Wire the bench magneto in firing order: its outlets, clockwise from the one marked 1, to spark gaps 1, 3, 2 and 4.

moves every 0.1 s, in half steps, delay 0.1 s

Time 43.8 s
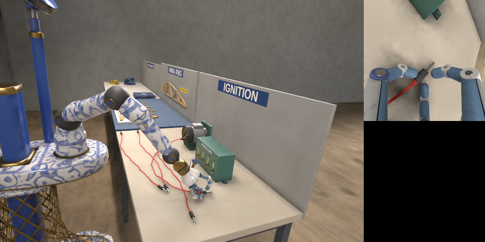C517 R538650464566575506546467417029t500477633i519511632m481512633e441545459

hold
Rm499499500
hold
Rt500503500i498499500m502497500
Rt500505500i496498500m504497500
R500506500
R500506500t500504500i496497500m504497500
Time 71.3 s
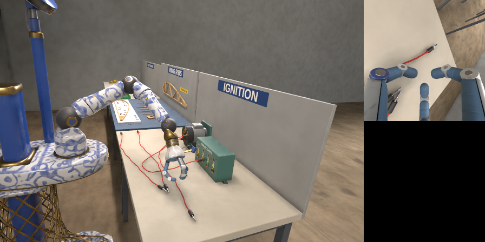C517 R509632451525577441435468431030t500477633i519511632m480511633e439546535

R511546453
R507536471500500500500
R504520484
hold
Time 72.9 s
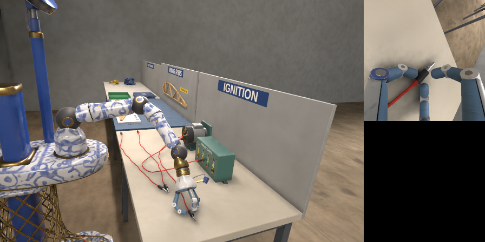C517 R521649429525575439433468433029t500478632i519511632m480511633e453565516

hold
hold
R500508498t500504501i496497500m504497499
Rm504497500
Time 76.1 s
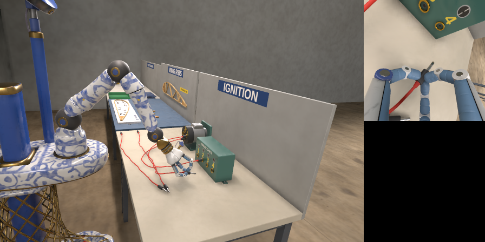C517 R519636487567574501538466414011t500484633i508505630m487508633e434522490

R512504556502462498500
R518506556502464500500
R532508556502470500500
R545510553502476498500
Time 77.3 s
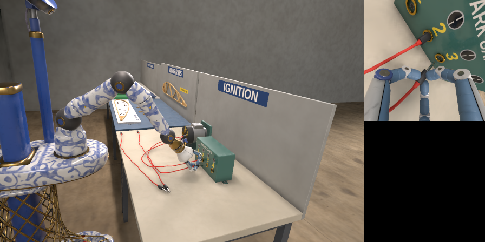C517 R531639507564573523563466430014t500484632i512506632m487508633e441532480

hold
Rt500507495i499500499
hold
R502500498
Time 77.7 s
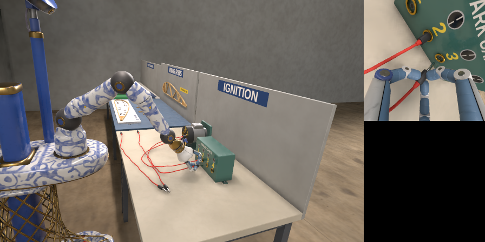C517 R531639507564573523563466430014t500484632i511506631m487508633e441532480

R512500499500504500500
R520500502500506500500
R521502508500504500500
R521500508
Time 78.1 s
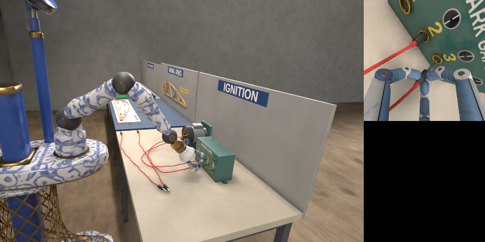C517 R535640507565573521561466429013t500484632i511506631m487508633e442534482

R519498506
R515500506501500494500
R514500505506500481500
R510500505511500471500
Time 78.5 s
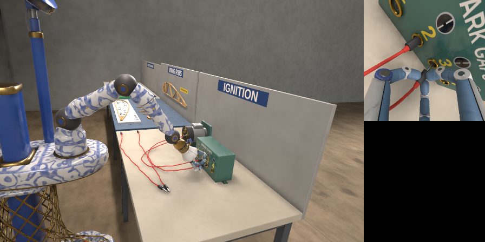C517 R539640509569569522559464428013t500484632i511506631m487508633e444536484

R506500501512498467500t500504497i498500498m504495496e511516511
R502500500510498467500
R502500500512498467500
R502500500509500473500
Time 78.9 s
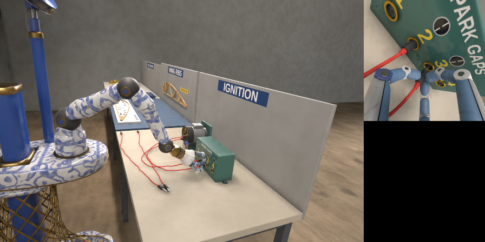C517 R540639509583548528551457426013t500484632i509506629m487508632e447540484

R502500500506500485500t500505497i499499500m505494496
Rt500506496i498498499m506493495
Rt500507496i497498498m507492494
Rt500508496i497498498
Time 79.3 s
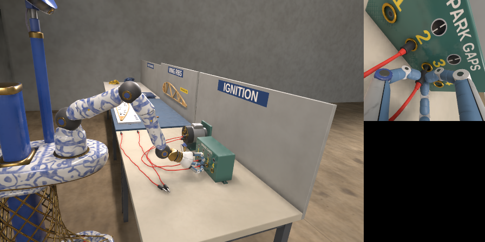C517 R540639509586542529548455425011t500484632i508504629m487508632e448543484

Rt500508495i497498498m509491493
Rt500509495
hold
Rm509490492
R502500500501500494500t500505497m505494496
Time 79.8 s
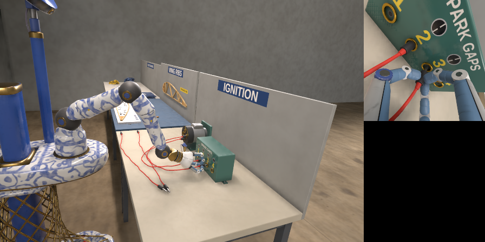C517 R540639509586542529548455425010t500484632i506504628m487509633e448543484

R500502500506498483500t500501499i499500500m501499499
R500508500511498473500t500499500i501500500m499500500
R500514498511500469500t500498500i502501500m499501500
R498516498509500473500t500498500m498501500
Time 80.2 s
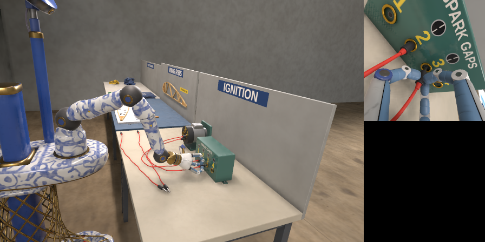C517 R540639509591527532542452423011t500483632i506504628m486509632e451551481

R498512498506500485500
Ri499500500m499500500
Ri498500499
R500504500
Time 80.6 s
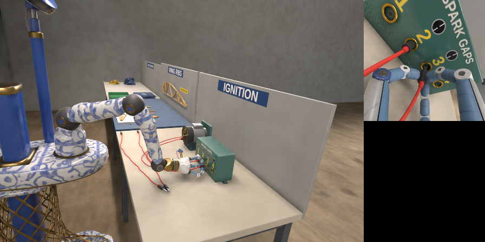C517 R540641509593517533537451421016t500482632i511506629m485510632e453556480

Rt500505501i503503504m503497500
Rm504497500
Rt500505500i503502503m504497500
Rt500499500m502499500
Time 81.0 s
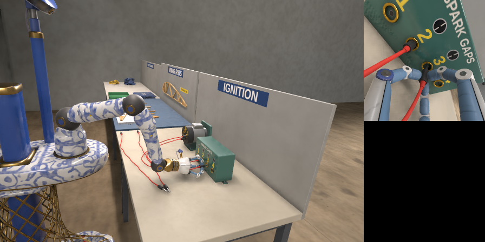C517 R540641509593517533537451421014t500485633i513508632m487508633e453556480

Rt500507495i490494494m510494493
R502500500t500516488i479488482m520488481
Rt500518486i478487480m521487479
Rt500518486i477487478m521487478
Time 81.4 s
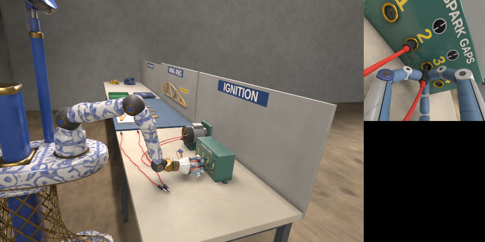C517 R540641509593517533537451421011t500487632i513508632m490507631e453556480

Rt500519484i475485474m523486476
Rt500521482i472484471m525484472
Rt500522481i472483469m526484471
hold
hold
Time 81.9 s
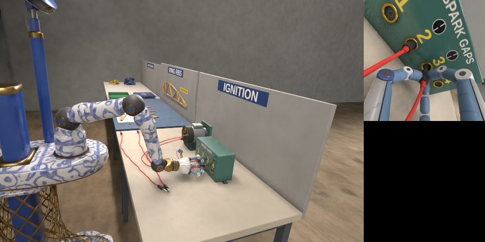C517 R540641509593517533537451421011t500487631i513508632m490507631e453556480

hold
R504502500
R506500501
R512498503
R519498506
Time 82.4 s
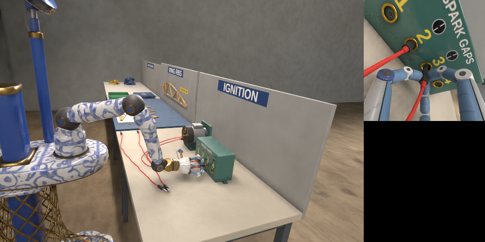C517 R540640509593517533537451421011t500487631i513508632m490507631e453556480

R523500508
R523500507
R527500509
R533500510
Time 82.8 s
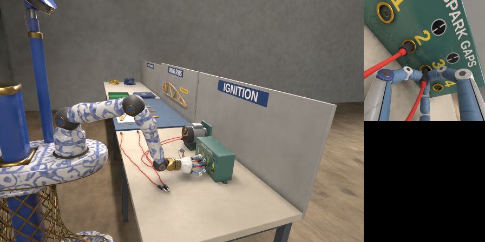C517 R543640510593517533537451421011t500487631i513507631m490507631e453557481

R529500509
R523500507
R525500507
R525500507i472484471
hold
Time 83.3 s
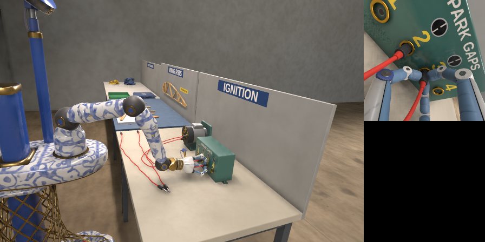C517 R545640511593517533537451421011t500486631i513507630m490507630e453558481

hold
R521500506t500515490i481489485m518489485
R519500506t500503498i496498498m504498498
R518500504t500499500i500500501m500500501
R512500503t500499500i501501500m499501500
R494498497t500498500i502501500m498501500
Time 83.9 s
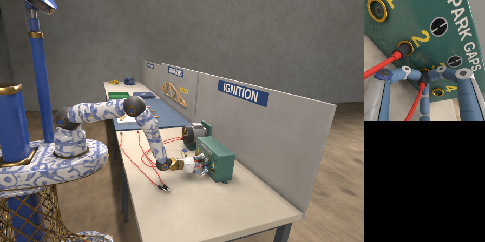C517 R546640511593517533537451421013t500484631i513507630m489507631e454558482

R475492491t500498500i503501501m498501500
R452480483498498502500t500494500i505503501m493504500
R436470481497498506500t500494501i504503502m491504502
R430458493495500514500t500496501i504503502m493503502
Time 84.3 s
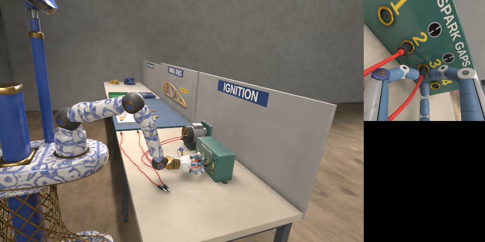C517 R537637508592519533538451422025t500478631i517509631m483510631e450550479

R428452513492500523500t500499501m497501501
R427460543489498529500
R429478567489498531500
R435492582486500535500
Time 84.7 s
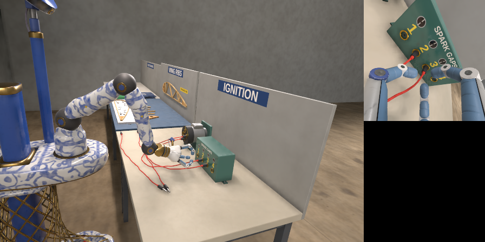C517 R521630515587539531548454425030t500477632i520511632m480511632e440530486

R439496584486500537500
R441498586486500537500
R443500582486498535500
R445500581486492535500
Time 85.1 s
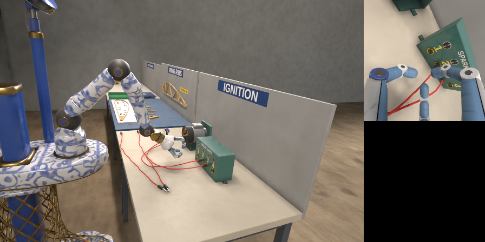C517 R508630534574562526559460429030t500477632i520511632m480511632e430519501

R448500575487486531500
R452500569489480527500
R459500564489474525500
R462500558490470521500
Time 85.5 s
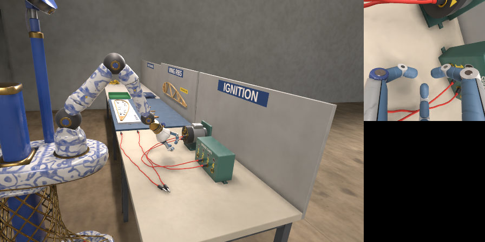C517 R497631549555578529575469442030t500477633i520511632m480511632e424515508

R459500560490468517500
R455500562493466511500
R455498566497464506500
R453498567500462502500
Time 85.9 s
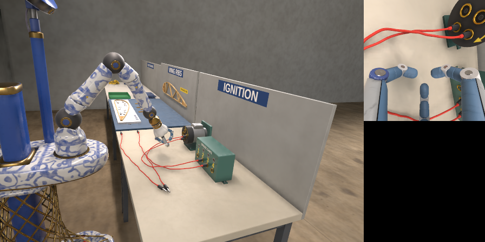C517 R487631563540584536590473465030t500477633i520511632m480511632e424515509

R453498567502462500500
R451498567504464498500
R451498567506464499500
R451498567506464499500
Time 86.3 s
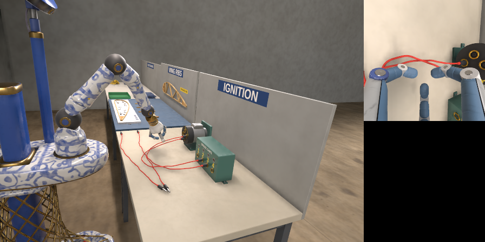C517 R476631578529584547596472491030t500477632i520511632m480511632e427517508

R453498565506464499500
R453498565508464499500
R451498563508464499500
R453498563508464499500
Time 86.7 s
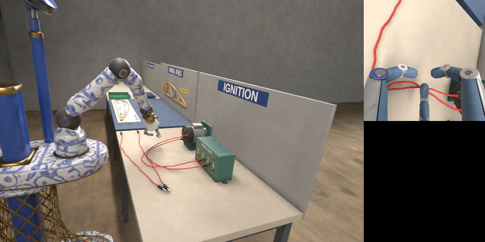C517 R465631593516581556594471515030t500477632i520511632m480511632e432522507

R451498565508462499500
R451500565508464499500
R451500563508464501500
R453500565506464501500
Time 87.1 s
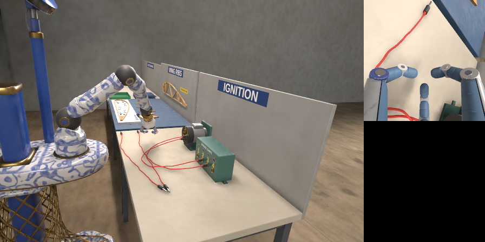C517 R454631607500578562586469539030t500477632i520511632m480511632e440530508

R455504566506464501500
R452510571504464500500e535566530
R452516571502466500500e530568541
R456524572502472500500e516560556
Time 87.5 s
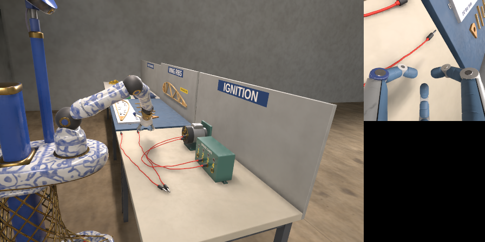C517 R443633623483577561573468561030t500477632i520511632m480511632e446543515

R461530566502482500500
R472530551502492500500
R482524536
R490512519500500500500
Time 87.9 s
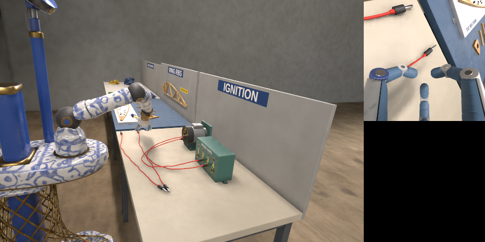C517 R437639634477576560567468567030t500477632i520511632m480511632e446552526

hold
hold
hold
R502500500
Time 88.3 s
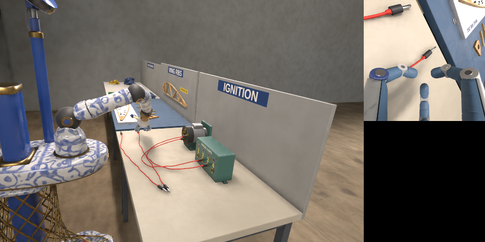C517 R436639635477577560567468567030t500477632i520511632m480511632e446552527

hold
R493506511
R478518534
R468530551
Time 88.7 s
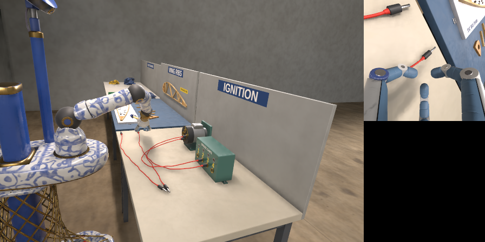C517 R435641639477577560567468567030t500477632i520511632m480511632e445553531

R466538555
R471536545
R478530534
R486522521
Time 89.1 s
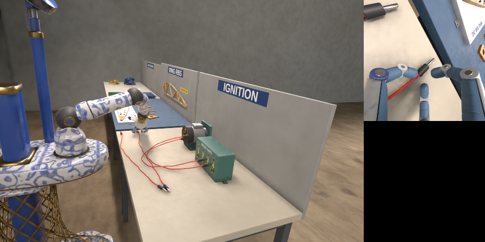C517 R429649649477577560567468567030t500477632i520511632m480511632e441560542

R493516511500500500500
R497508506
hold
Rm499500501
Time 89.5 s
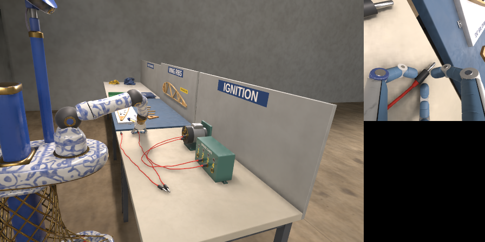C517 R428650651477577560567468567029t500477632i520511632m481511632e440562544

R498504500
hold
Rt500505500i496498500m504497500
hold
R500506500i496498500
Rt500503500i496498500m503497500
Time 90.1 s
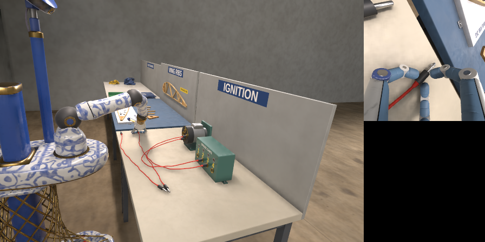C517 R427651651477577560567468567021t500482632i517509633m484510632e440562544

R500504500t500503501i496498500m503497501
R500504502502500500500t500503501i496498500m503497501
Rt500500499i498499498m501498499
Rt500503497i495497496m504496496
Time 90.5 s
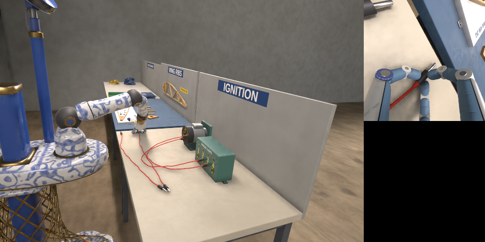C517 R427651651477576560567467567015t500484633i512507633m487509633e440562544

R500496500t500506495i492496493m508494492
R502480498i493496495
R507458495500502500500t500507496i496497498m508493494
R513438489500506500500t500506497i500500502m506494495
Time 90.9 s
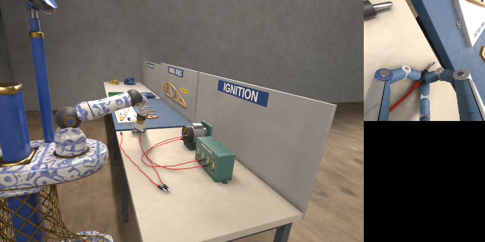C517 R428648651477576561567467566011t500484632i507504627m488509632e440559543

R520430484500514500500i501501504m506493495
R528428479500524502500
R533438471502532502500m506492494
R538452466502534500500t500506496i499499500
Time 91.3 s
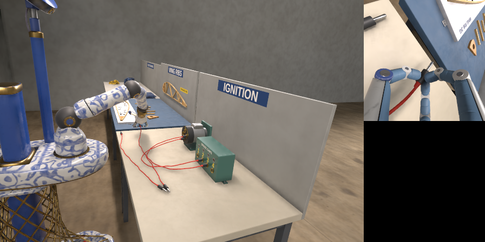C517 R433633647485576564576468556012t500484632i508505630m488509632e436543537

R540466460500536500500t500507495i497498498m507491493
R541476454498536500500t500508494i496497497m508490492
R541484452498534500500m509490492
R545490451500536500500
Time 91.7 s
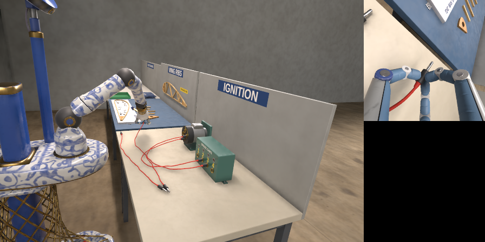C517 R442626638503575566588467534011t500484632i508505630m488509632e428529533

R545494451500536498500t500509494
R544498448498536498500i498498499m508489491
R542500448498536498500
R544500448500536498500
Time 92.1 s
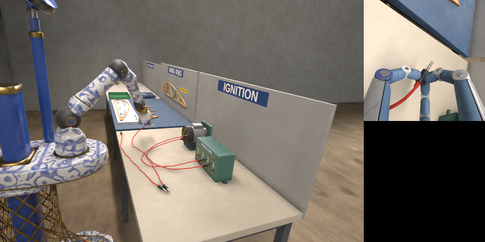C517 R452625627521575563594467508011t500484633i507504629m488509632e418521534

R546500449500536500500i499499501m508488491
R546500447498536500500
R544500446498536498500
R544500448498536498500
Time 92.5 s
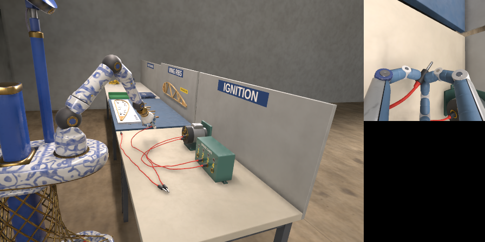C517 R463625615537574556593467483011t500484633i507504629m488509632e411517536

R544502448498536498500
R546502449498538498500i500500501
R545502451498538498500
R549502453498536498500
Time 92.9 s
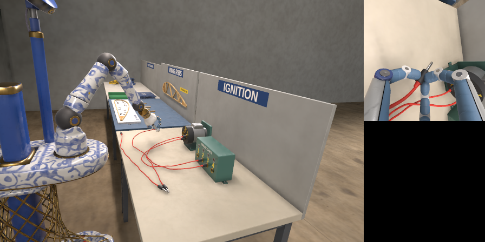C517 R473625603551574544584467458011t500484633i507504630m488509632e403517541

R555504458498536498500
R561506460498536498500t500509493i501500501m508488490
R567508473498532496500
R576512484498524498500
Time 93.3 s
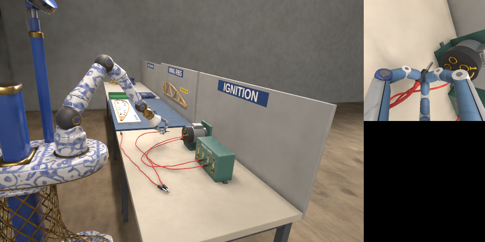C517 R485625594561574529570467437011t500484633i508505630m488509632e399522550

R573512496500514500500
R558512504500506500500
R534508506
Rt500508494i502500502m507489492
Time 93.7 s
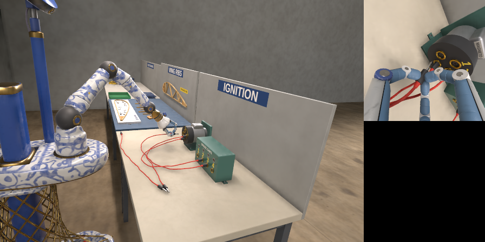C517 R499628593564573523564466431011t500484632i508505630m488509632e404529554

R502500500m506490493
Rt500507495i502501502
Rm506491493
Rt500508495
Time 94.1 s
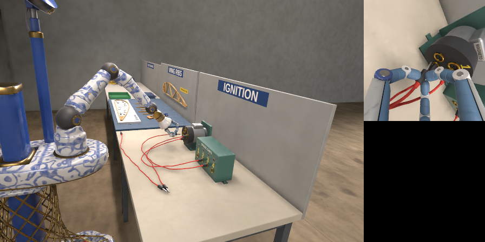C517 R500628593564573523564466431013t500484632i510505632m487508632e405529554

hold
hold
hold
hold
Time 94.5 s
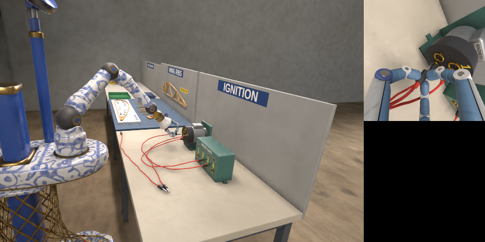C517 R500628593564573523564466431013t500484632i511506632m487508632e405529554

Ri499499499
R500498500500500498500
R506498505501504494500
R511498509503508488500
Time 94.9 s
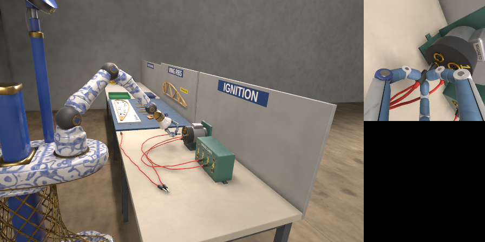C517 R501628594566572523563465430013t500484632i511505632m487508632e404530555

R515500512503506490500
R519500508
R520500504
R517500506500500498500
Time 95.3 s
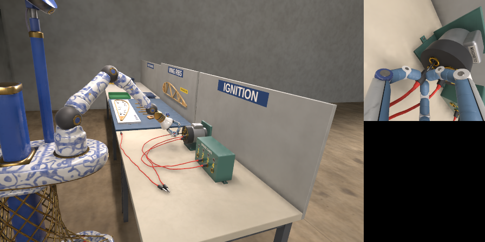C517 R505628595569569522559464428013t500484632i511505632m487508632e403534558

R513500507499496486500
R510502505497494474500e481526524
R506500503495494467500t500506496i497499498m507492494
R504498504496492463500i495498496m508492494
